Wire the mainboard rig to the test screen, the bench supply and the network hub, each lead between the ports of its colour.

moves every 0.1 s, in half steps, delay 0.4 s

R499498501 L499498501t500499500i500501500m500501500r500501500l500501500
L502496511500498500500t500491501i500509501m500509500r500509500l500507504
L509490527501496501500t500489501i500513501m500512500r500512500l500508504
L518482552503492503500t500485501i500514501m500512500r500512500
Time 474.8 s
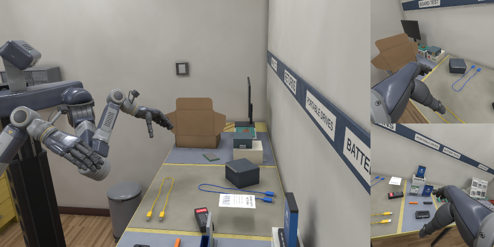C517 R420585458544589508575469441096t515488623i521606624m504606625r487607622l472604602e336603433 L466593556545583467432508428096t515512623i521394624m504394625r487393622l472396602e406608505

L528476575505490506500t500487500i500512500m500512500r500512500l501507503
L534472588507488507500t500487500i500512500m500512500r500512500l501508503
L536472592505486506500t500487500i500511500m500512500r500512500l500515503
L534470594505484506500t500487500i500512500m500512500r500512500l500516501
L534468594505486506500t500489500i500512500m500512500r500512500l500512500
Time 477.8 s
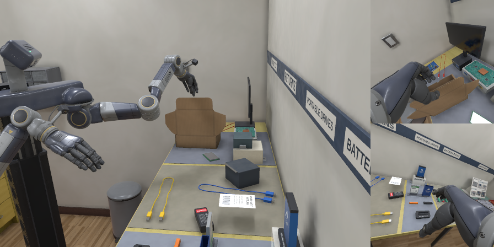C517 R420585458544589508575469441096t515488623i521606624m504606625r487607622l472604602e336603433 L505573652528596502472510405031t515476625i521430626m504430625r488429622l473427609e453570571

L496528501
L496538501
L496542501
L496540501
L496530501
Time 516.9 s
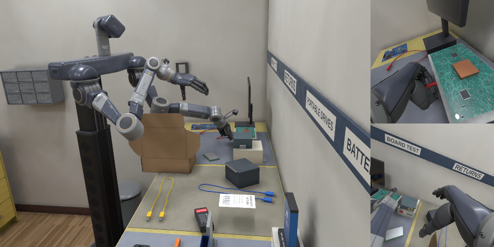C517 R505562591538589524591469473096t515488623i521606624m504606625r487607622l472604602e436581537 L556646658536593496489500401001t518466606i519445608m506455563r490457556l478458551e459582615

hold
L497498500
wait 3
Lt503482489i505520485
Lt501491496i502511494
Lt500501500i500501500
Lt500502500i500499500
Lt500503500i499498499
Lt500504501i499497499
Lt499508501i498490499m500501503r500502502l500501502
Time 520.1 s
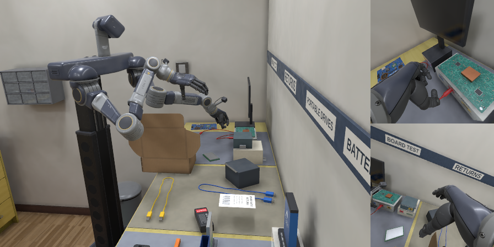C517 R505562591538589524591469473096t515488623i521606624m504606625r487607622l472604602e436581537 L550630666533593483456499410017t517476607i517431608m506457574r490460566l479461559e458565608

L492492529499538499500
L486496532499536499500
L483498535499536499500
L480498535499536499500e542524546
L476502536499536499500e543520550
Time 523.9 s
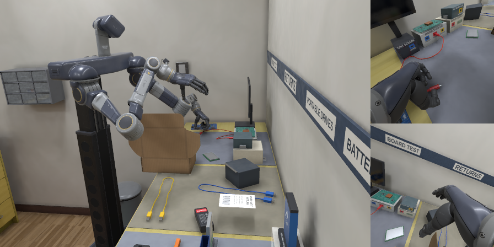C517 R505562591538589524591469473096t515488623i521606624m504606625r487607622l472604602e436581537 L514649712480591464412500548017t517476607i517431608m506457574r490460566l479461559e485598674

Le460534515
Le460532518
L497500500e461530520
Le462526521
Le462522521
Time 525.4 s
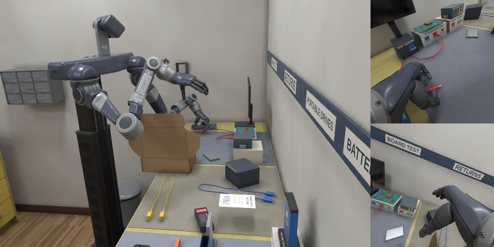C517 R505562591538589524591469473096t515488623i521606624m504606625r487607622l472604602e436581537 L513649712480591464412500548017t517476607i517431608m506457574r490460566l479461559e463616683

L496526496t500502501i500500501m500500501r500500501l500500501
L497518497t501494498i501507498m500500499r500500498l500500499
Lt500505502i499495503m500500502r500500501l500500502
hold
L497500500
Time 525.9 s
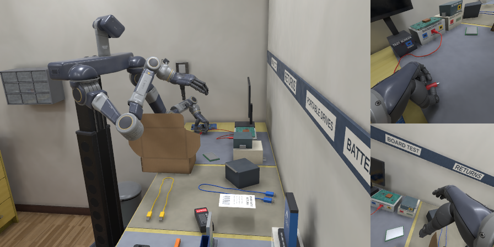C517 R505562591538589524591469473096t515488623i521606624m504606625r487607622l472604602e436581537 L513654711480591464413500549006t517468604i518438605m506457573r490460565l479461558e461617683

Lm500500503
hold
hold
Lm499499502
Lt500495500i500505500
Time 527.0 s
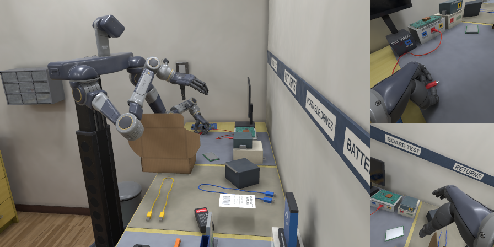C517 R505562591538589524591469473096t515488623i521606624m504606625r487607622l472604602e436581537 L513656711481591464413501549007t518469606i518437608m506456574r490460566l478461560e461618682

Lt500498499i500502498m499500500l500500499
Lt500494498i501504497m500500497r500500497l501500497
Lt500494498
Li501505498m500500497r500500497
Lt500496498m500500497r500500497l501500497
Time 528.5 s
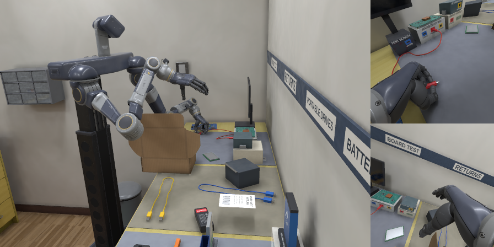C517 R505562591538589524591469473096t515488623i521606624m504606625r487607622l472604602e436581537 L513656711480591464413500549001t518466606i519444608m506456565r491460559l479460553e461618682

L503430453500472500500i502511493r500498499l500499499
L507436445500466500500t501488494i503513492
L508438441499464501500t502486492i503515490
L507440442499464501500t502483490i501517488
L508440444499464499500t503481489i504518487
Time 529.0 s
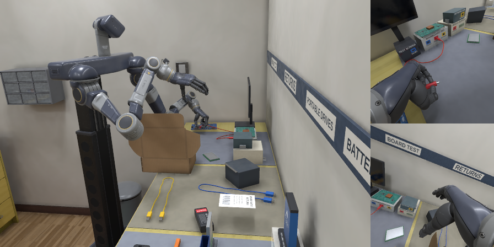C517 R505562591538589524591469473096t515488623i521606624m504606625r487607622l472604602e436581537 L514640706485592463408500539002t518466606i519444608m506455562r490459556l478459551e460619677

L508442444499464499500t503480487i505520485
L507446442500464500500
L507452442500462500500
L508460441500462500500
L508468441499464501500
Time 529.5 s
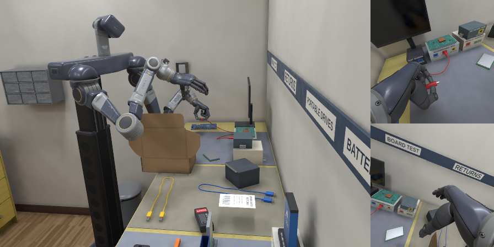C517 R505562591538589524591469473096t515488623i521606624m504606625r487607622l472604602e436581537 L517623690498592460400501505002t517466606i519444608m506455562r490457556l478458550e451622667

L508478441499464501500
L508486441500464500500
L507492439500464500500
L507500439500464500500
L508510441500462500500
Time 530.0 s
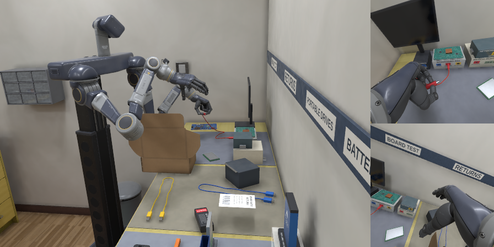C517 R505562591538589524591469473096t515488623i521606624m504606625r487607622l472604602e436581537 L520613676511592462404500474001t518465606i519444608m506455562r490457556l478458550e444623663

L510518442500462500500
L510526442500462500500
L508534441500462500500
L507540442500464500500e493496477
L508546444500464500500e497492470
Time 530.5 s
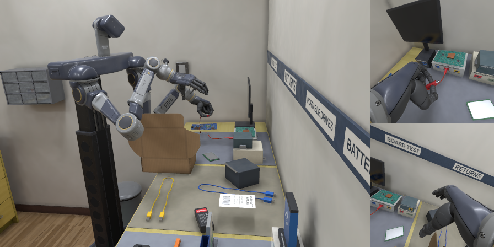C517 R505562591538589524591469473096t515488623i521606624m504606625r487607622l472604602e436581537 L523612659523592468418500442001t518465606i519444608m506455562r490457556l478458550e437624660

L510548442500462500500t501483490i504518487
L510550442500462500500t501487493i503515490r500499499
L510552442500464500500t500491496i502512493
L512554443500464500500t501490495i503512492
L518560443500466500500t501491495i501511493
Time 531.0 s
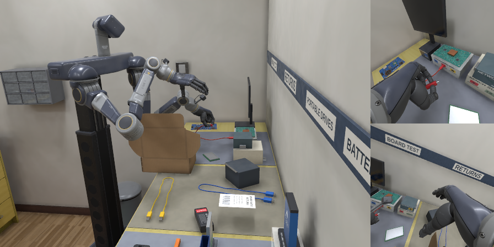C517 R505562591538589524591469473096t515488623i521606624m504606625r487607622l472604602e436581537 L527624642533592480447501415001t518465606i519444608m506455562r490457556l478458550e436622653

L523560451500472500500t502489494i500512492
L524548473499484499500t502487493i503514491
L520532492t502485491i503516489r500500501
L508514500499500501500t502484491i503517488
L501502501t501488494i502513492r499500500
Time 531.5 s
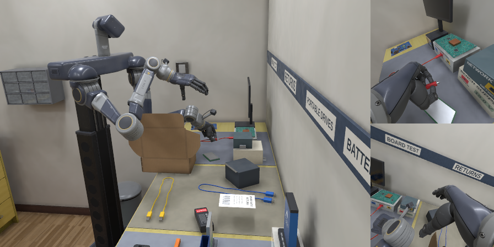C517 R505562591538589524591469473096t515488623i521606624m504606625r487607622l472604602e436581537 L530638627538592491475501403002t517466607i519444608m506455562r490456555l478458550e440617643

Lt501491495i502511493
L499500501
hold
hold
hold
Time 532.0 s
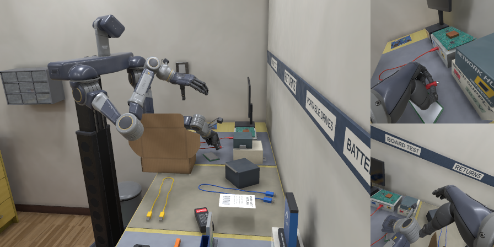C517 R505562591538589524591469473096t515488623i521606624m504606625r487607622l472604602e436581537 L535646623538592494482501402002t518466606i519444608m506455562r490456556l478458550e444614639

hold
L498498504
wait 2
L504500502500498500500
L511500500500496503500
L523498498501496507500
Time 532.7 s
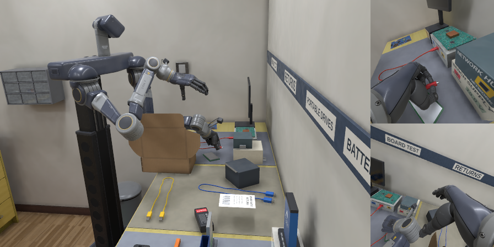C517 R505562591538589524591469473096t515488623i521606624m504606625r487607622l472604602e436581537 L535646624538592494482501402002t518466606i519444608m506455562r489457556l478458550e444614639

L530498497501494510500
L533500497501492510500
L533500497500492508500
L526498498500494506500
L514498501501496504500
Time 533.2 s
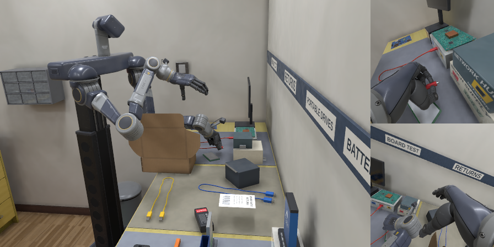C517 R505562591538589524591469473096t515488623i521606624m504606625r487607622l472604602e436581537 L538646623536593495484501401002t518466606i519444608m506455562r489457556l478458550e447612637

L504498502
L500498500
hold
hold
hold
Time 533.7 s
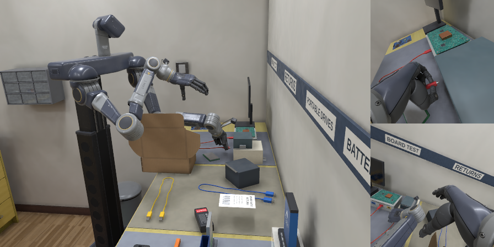C517 R505562591538589524591469473096t515488623i521606624m504606625r487607622l472604602e436581537 L546646623529596498490501400002t518466606i519444608m506455562r489457556l478458550e458604632

L499500501500502503500
L501498501500502506500
L506498500500502506500
L507498499
L506498500
L506498500
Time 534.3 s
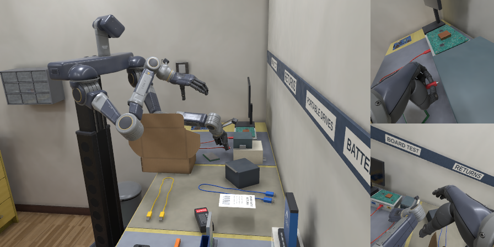C517 R505562591538589524591469473096t515488623i521606624m504606625r487607622l472604602e436581537 L546646622527596498490500401002t518466606i519444608m506455562r489457556l478458550e459603632

L507498499
L506496500
L503498500
L503498500500502500500t502489495i503513492
Lt502487493i503515490
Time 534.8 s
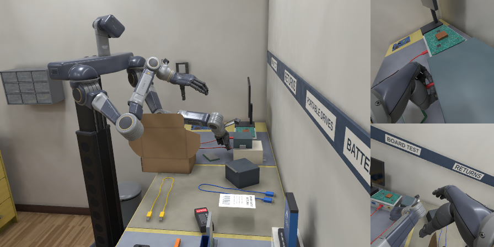C517 R505562591538589524591469473096t515488623i521606624m504606625r487607622l472604602e436581537 L548646622525597498489500401002t518466606i519444608m506455562r489457556l478458550e461601631

Lt503485492i504516488
Lt503483490i504518486
Lt503481489i504520485
Lt503480488i505520484
hold
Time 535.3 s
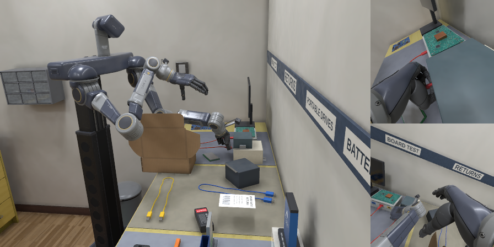C517 R505562591538589524591469473096t515488623i521606624m504606625r487607622l472604602e436581537 L549646622525597498488501401002t517466606i519444608m506455562r489457556l478458550e462600631

hold
L506498500500496500500
L511498500500492500500
L513496502
hold
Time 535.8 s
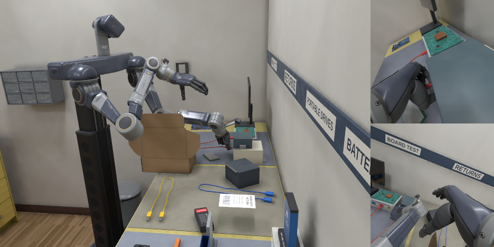C517 R505562591538589524591469473096t515488623i521606624m504606625r487607622l472604602e436581537 L549646622525597498488501401001t517466606i519444608m506455562r489457556l478458550e462600631

hold
hold
hold
hold
hold
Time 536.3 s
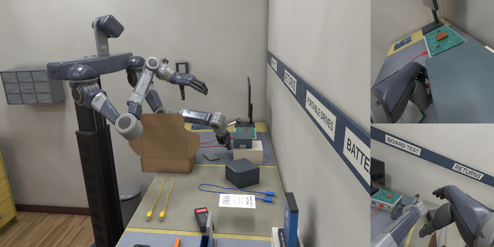C517 R504562591538589524591469473096t515488623i521606624m504606625r487607622l472604602e436581537 L549646622524597499492501400001t515465606i519444608m506455562r489457556l478458550e464598631

hold
L516496499499496499500t506479487i505522483
L520496495499492499500t507477486i506523481
Lt506477485i505523483
L519496497
hold
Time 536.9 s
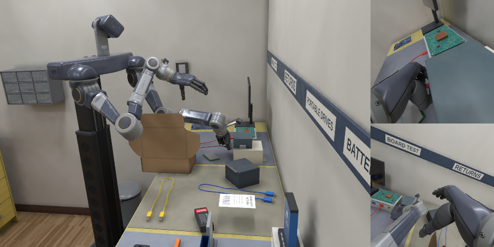C517 R504562591538589524591469473096t515488623i521606624m504606625r487607622l472604602e436581537 L549646622524597499492501400001t515465606i519444608m506455562r489457556l478458550e465597631

hold
hold
L516496496
hold
hold
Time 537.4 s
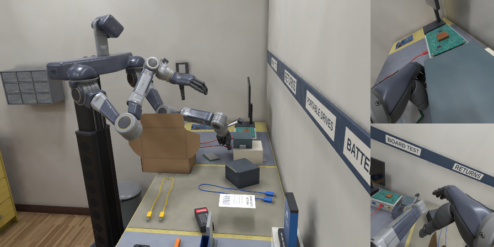C517 R504562591538589524591468473096t515488623i521606624m504606625r487607622l472604602e436581537 L550646622524597500496501400000t512464606i519444608m506455562r489457556l478458550e467595630

hold
hold
hold
hold
hold
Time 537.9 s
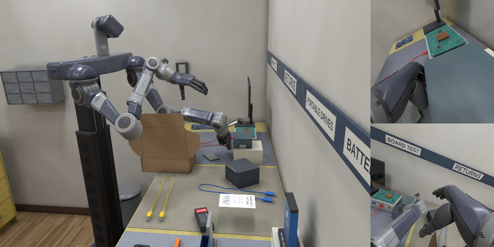C517 R504562591538589524591468473096t515488623i521606624m504606625r487607622l472604602e436581537 L550646622524597500496501400000t512464606i519444608m506455562r489457556l478458550e467595631

L517496492500498497500
L520496490
Lt510476484i506525481
hold
L518494499497500497500
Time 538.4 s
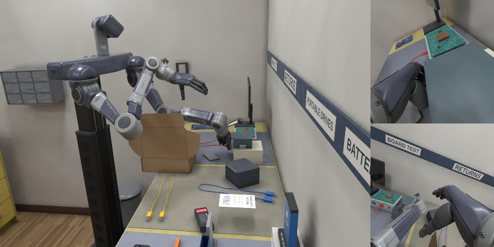C517 R504562591538589524591468473096t515488623i521606624m504606625r487607622l472604602e436581537 L550646622524597500496501400000t511464606i519444608m506455562r489457556l478458550e467595631

hold
hold
hold
hold
hold
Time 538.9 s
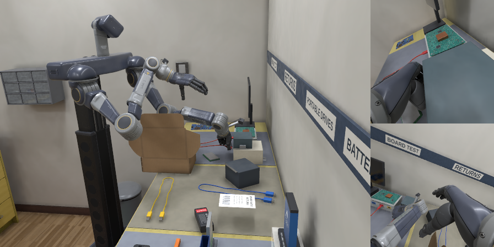C517 R504562591538589524591468473096t515488623i521606624m504606625r487607622l472604602e436581537 L550646621524597500497501400000t509464605i518444609m506455562r489456556l478458550e468594630

hold
hold
hold
hold
hold
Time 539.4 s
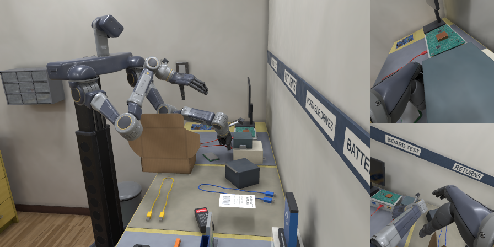C517 R504562591538589524591468473096t515488623i521606624m504606625r487607622l472604602e436581537 L550646621524597500497501400000t508464605i518444609m506455562r489456556l478458550e468594630

hold
hold
L519494497500498497500
L521492497500496497500
L523492498
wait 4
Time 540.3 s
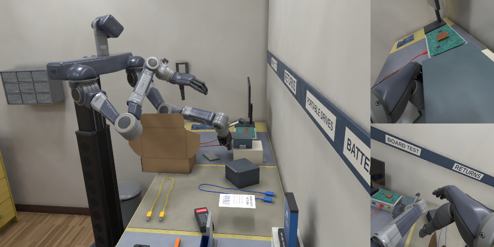C517 R504562591538589524591468473096t515488623i521606624m504606625r487607622l472604602e436581537 L551646621524597501499501400000t508463605i518445609m506455562r489456556l478458550e470592630

hold
hold
hold
hold
hold
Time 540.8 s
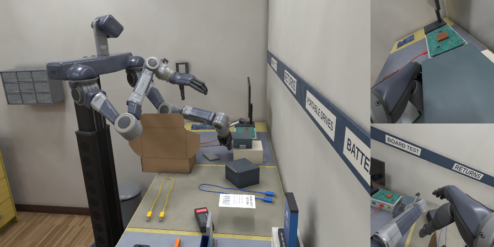C517 R504562591538589524591468473096t515488623i521606624m504606625r487607622l472604602e436581537 L551646621524597501499501400000t507463605i519445609m506455562r489456556l478458550e470592630

hold
hold
hold
hold
hold
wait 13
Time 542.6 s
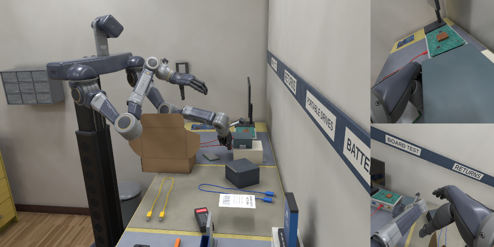C517 R504562591538589524591468473096t515488623i521606624m504606625r487607622l472604602e436581537 L551646621524597501499501400000t507463605i519445609m506455562r489456556l478458550e470592630

hold
hold
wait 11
L519494497
L514494498497502497500
L508494500497504497500
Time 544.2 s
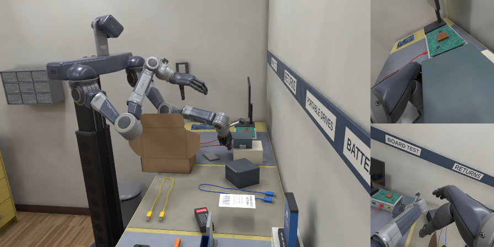C517 R504562591538589524591468473096t515488623i521606624m504606625r487607622l472604602e436581537 L551646621524597501499501400000t507463605i519445609m506455562r489456556l478458550e470592630

L499496501499506499500t513477486i505523482
L487498504499508499500
L477498505500508500500
L471500507501508501500t512479487i505521484
L474500507500508500500t511483491i503517488
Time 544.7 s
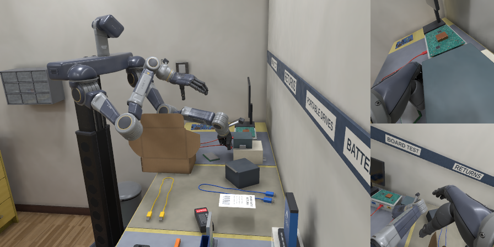C517 R505562591538589524591469473096t515488623i521606624m504606625r487607622l472604602e436581537 L551646621525597500497500400000t507463605i519445609m506455562r489456556l478458550e468594630

L483498505t510487494i502513491m500500499r500500499
L491498502501502499500t510489495i502512493
L497500503t509488494i502512492
L499500501500500500500m500500501
hold
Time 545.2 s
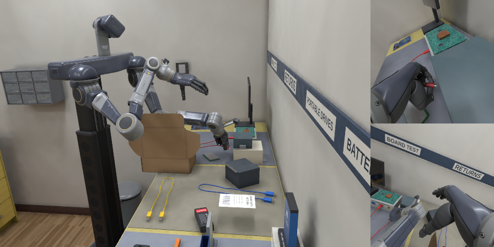C517 R505562591538589524591469473096t515488623i521606624m504606625r487607622l472604602e436581537 L546646622525597497489500401000t509464606i519446609m506455562r489456556l478458550e460602632

hold
L494490517499498496500
L489486532499494490500
L481490553499490482500
L476498565498488477500e452544530
